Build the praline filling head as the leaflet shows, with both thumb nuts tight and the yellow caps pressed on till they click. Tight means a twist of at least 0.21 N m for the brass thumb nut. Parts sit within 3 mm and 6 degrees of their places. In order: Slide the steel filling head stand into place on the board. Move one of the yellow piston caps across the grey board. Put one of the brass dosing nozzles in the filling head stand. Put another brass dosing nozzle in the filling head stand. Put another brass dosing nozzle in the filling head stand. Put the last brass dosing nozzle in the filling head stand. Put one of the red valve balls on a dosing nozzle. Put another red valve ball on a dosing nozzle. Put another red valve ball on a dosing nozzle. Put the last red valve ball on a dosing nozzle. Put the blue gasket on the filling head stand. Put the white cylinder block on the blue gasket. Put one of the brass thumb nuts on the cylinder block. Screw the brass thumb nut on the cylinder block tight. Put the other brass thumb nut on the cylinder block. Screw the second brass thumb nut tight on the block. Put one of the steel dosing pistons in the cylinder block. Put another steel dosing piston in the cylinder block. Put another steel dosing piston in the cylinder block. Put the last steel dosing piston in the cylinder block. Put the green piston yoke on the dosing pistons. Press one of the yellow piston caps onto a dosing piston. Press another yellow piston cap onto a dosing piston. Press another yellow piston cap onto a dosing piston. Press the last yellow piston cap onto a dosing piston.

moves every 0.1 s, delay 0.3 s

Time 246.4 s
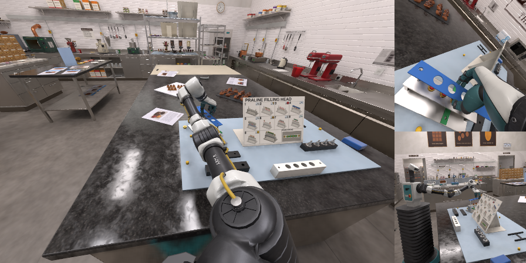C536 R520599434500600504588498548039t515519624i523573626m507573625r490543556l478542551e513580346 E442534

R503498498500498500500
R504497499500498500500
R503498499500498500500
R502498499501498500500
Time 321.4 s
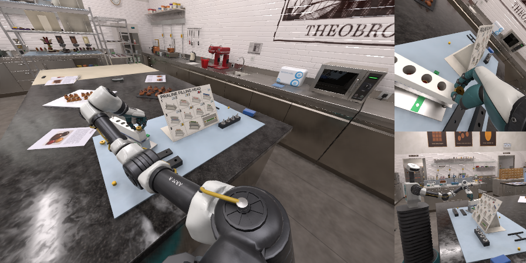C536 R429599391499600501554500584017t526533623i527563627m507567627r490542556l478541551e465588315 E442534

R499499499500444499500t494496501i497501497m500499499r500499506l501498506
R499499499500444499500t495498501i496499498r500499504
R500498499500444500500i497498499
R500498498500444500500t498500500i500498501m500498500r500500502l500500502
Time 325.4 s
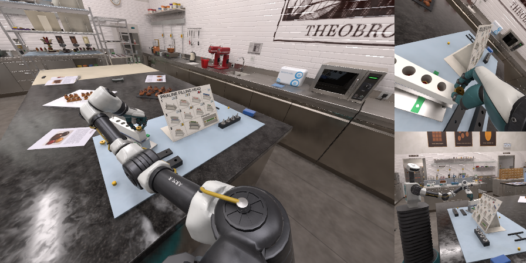C536 R428599392499600502559499581014t523534623i525560626m506566626r490542556l478541551e464585315 E442534

R503499495499463498500t498495500i499502499m500504499
R501500497499451499500t494493500i499505498m500504499r500499504l501498502
R500500498499447499500t493493501i498503498m500501500l500498506
R499499499500445499500t494496501i497501498m500499500r500499507
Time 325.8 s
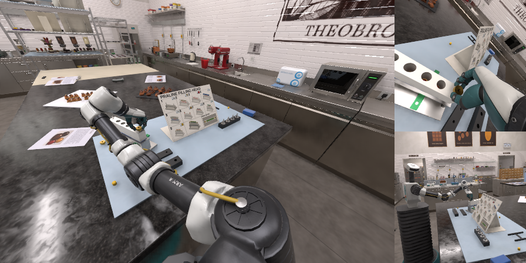C536 R429599391499600501545500590022t524531623i528567627m506568626r490542556l478541551e466592316 E442534

R499498499500444499500t496499501i496499499l500500503
R500498498500444500500i498499500r500500504l501500502
R500498498500444500500i500498501m501499500r500500502
R500498498500445500500t499500500r500500502l500500502
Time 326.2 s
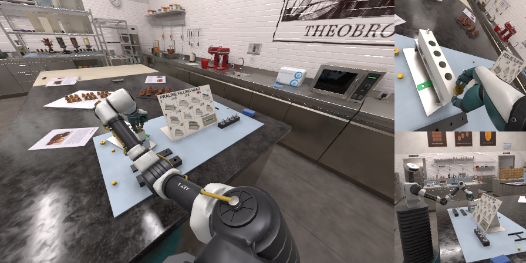C536 R428599392500600500474500597032t517524624i525571624m506570625r490540562l478539557e477600321 E442534

R500498497499444500500m501498500
R500498497499445501500l500500501
R500497498499444501500
R500497499499451501500
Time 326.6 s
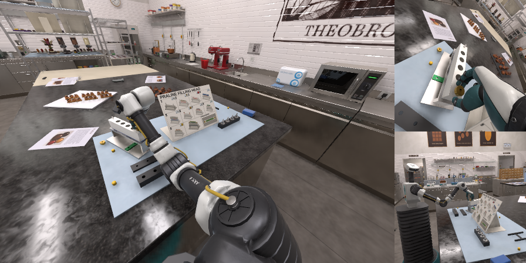C536 R428600392501600501420500560030t515525625i524569625m507570625r490540565l479539558e487599329 E442534

R500497498500460501500m499499500
R500498498500469501500m499500500
R501497498500472500500t500505500i500495500m500494500
R501497498500480500500
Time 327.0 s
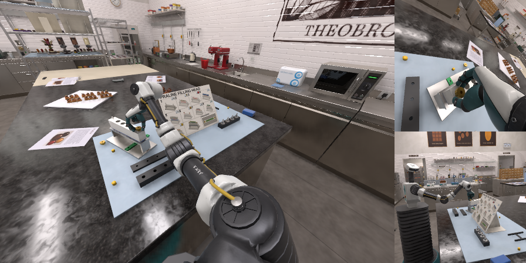C536 R428600391501600500401501484029t515525624i524569625m507569625r490540566l478539559e487583337 E442534

R500498496500490500500t500505500i500495500m500494500
R501498497500499500500t500500499i500495500m500500499
R501498497500505500500i500495500
R501499498500515500500i500495500
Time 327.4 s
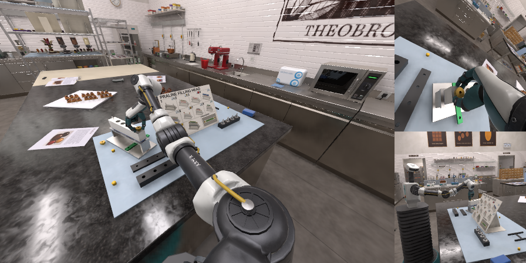C536 R428599391500600500412500453024t516526625i524565625m507565626r490540566l478539559e482571337 E442534

R501498498501525500500i500495500
R501498498500530500500i500499500
R501498498500536500500t500508499i499497499m500496499r500500499l501500499
R501499499500545500500t501516496i498494497m499492497r500500497l501500497
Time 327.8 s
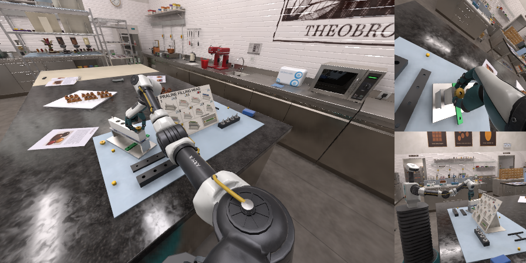C536 R428600391500600500407500464022t515525624i524559626m507565625r490540566l478539559e486580337 E442534

R501499499500552500500
R501499499500555500500t501513496i498493497m499490496r500500497l501500497
R502498500500556500500t500513496i499491497m500488496r500500497
R503498500500556500500t500514495i498490496m500487495r500500497l500500498
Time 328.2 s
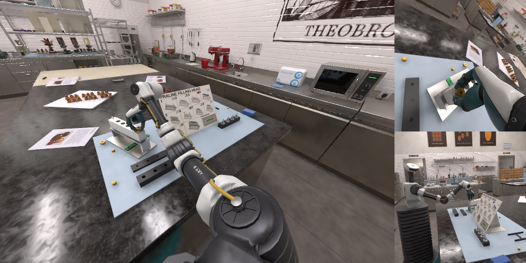C536 R428599391500600500402500518017t516530623i524558625m506566625r490540564l479539557e491595334 E442534

R503498499500556499500t500514496r500500497l500500498
R504498498500556498500t500515495i498490496m499485494r500500497l500500498
R505498498500555498500t500514496r500501497l500501498
R506498497500556498500i498489496l500501498
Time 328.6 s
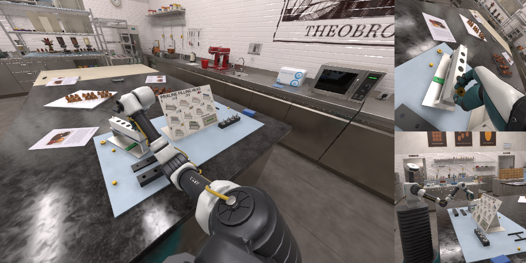C536 R428599391498600500441499581015t516532623i524558625m507567626r490540561l479539555e482601324 E442534

R506498496499555498500
R506498495499553498500t497513496m498484494r500501499l500501499
R506498494499545498500t498516494i497489496m498487495
R506498493499526498500
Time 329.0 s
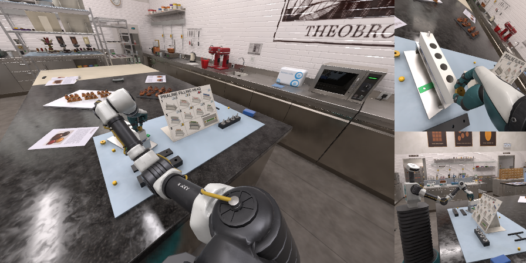C536 R428599392498600501513500599015t518533623i525559625m507568626r490541557l479540552e469594316 E442534

R505498492499510498500r499501499
hold
hold
R505498493498499499500t496513496i497489497m500489497r500501499
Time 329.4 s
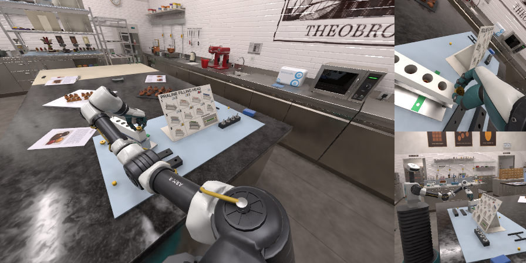C536 R429599392499600501558500581015t521533623i525560626m506566625r490541557l478541551e464585315 E442534

R504498493498494499500t498505499i498495499m500495499r500501500
R504498493498479499500t500499500i500501500m500501500r500499500
R504499493499462498500t499497500i500502499m500503499r500499500
R503500495499451499500t498495500i499502499m500504499
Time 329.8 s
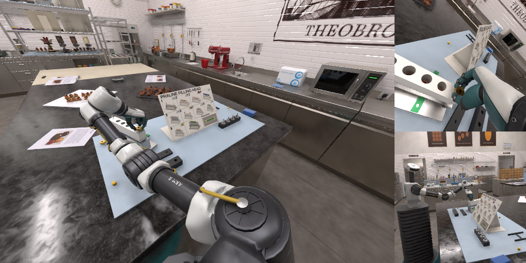C536 R428599392499600501558500581015t523533623i526561626m506566626r490542556l478541551e464586315 E442534

R501500497499447499500t499496500i499500499m500504500
R500500499500445499500t499498500i498497499m500501500
R499500498500444499500m500498500
R499499498500443499500i499495499
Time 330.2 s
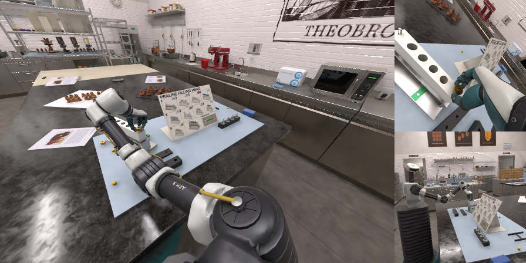C536 R429599391499600501519499598024t523530623i527569627m506570625r490542556l478541551e469595317 E442534

R499498497499443500500
R500497497499443500500i499496499
R501498498500444500500
R501498498500444501500i500500499
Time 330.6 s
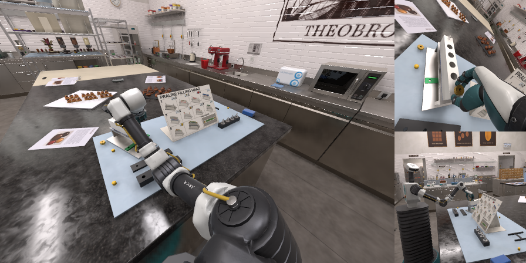C536 R428600391501600501439500579025t522528623i526566626m506570625r490542556l478541551e485600326 E442534

R500498498499445501500i500501500m499498500
R500497498499452501500
R500497498500462501500i500504501m500499500r500500501l500500501
R500497498500468501500t497498501i499505501m501501500r500499502l500500503
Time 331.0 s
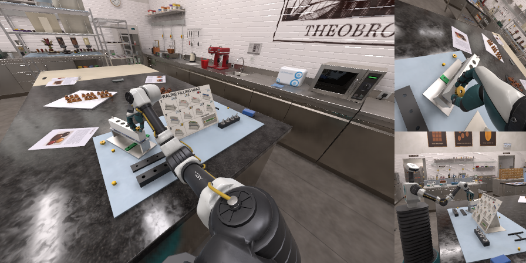C536 R428600391501600501401501516024t522528623i525564625m506570625r490542556l478541551e490591335 E442534

R500497498500472500500t493501501i498495500m501495500r500499510l501498508
R501497497500481500500r500499509
R501498497500491500500t496499500i499493499m500494499
R501498498500499500500i500494500m500497500
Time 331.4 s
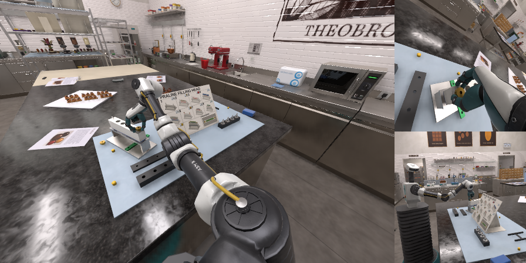C536 R428600391500600500407500464027t520527624i525569626m506569625r490541558l478541553e483575337 E442534

R500498498500505500500i500495500m500499500
R501498498501516500500i500495500
R501498498501526500500t500506499i500498499m500497499
R502499498500531500500t501514497i499495498m500493497r500500498l500500498
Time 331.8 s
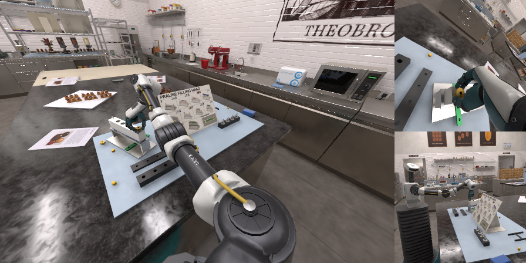C536 R428600391500600500412500453022t516525624i524559626m506564626r490540566l479539559e482572337 E442534

R501499499500537500500t502521494i498491496m499488495r500500497
R501499499500546500500t502520494i498490496m499487494r500500497l501500497
R501498499500553500500i498490496m499485494r500500497
R502498500500555500500r500500497l501501498
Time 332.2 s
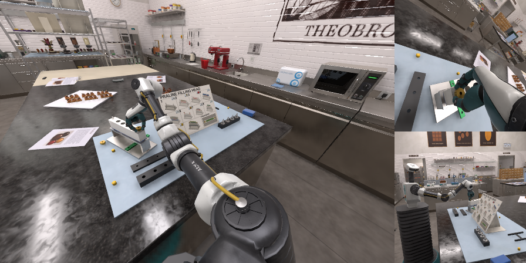C536 R428600391500600500402500480019t515527624i524557625m507564626r490540566l479539559e487584337 E442534

R502498500500557500500t500516495i498492497m500483493r500500497l500500498
R503498499500557500500r500500497l500500498
R504498499500556499500
R505498498500556498500m498484494r500501497l500501498
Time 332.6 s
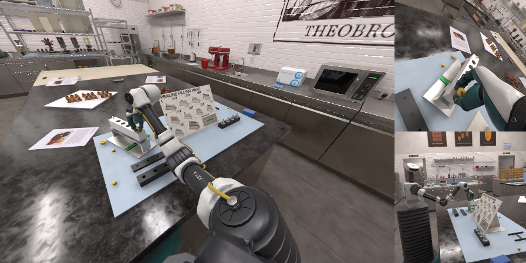C536 R428600391500600500416500554014t517531623i524555624m506565626r490540561l479540555e488599329 E442534

R506498497500556498500
R506499496500556498500
R506499496499555498500t499513496i497489496m499482493r500501499l500501499
R506498495499553498500m499481492
